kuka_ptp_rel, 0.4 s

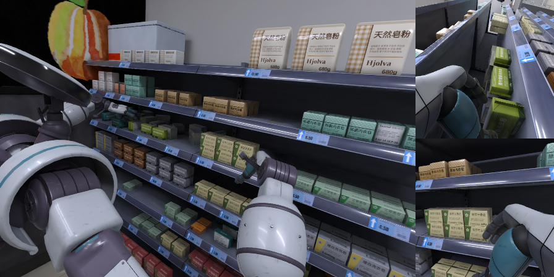R joints 23 65 33 122 95 -54 25, 614 -403 1180, 31 65 -70, 91 0 41, 74, tips 22 11 153, 30 105 155, 6 106 154. L joints 75 72 -22 84 -57 57 88, 797 553 1192, 77 -12 -63, -16 91 -37, 57, tips 22 -19 153, 30 -97 155, 6 -97 155. Torso joints 421. Base. Camera -99 -693 1501, 80 54 -26, 58 -81 10

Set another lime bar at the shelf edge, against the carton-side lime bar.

R: PTP_REL {A1 -0.03, A2 -0.03, A3 0.09, A4 0.06, A5 -0.02, A6 -0.04, A7 0.04}
R: GRIP(74.6)
L: PTP_REL {A1 3.14, A2 -1.59, A3 -3.41, A4 -1.94, A5 -3.85, A6 1.49, A7 5.17}
L: GRIP(61.8)
